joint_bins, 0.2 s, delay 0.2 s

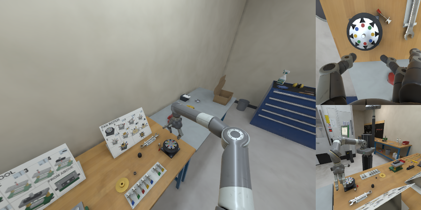R joints 22 74 77 75 139 -100 -149, 703 161 150, -1 -1 -100, 66 75 -1, 69, tips 0 -47 177, 30 116 164, 0 46 180, -30 117 163. Torso joints 848. Base. Camera 28 174 878, 82 17 -54, 20 -98 0

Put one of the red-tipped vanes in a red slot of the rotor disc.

123 116 115 131 140 140 185 147 128 128 128 128 128 128 128 128 128 128 128 128 128 128 128 128
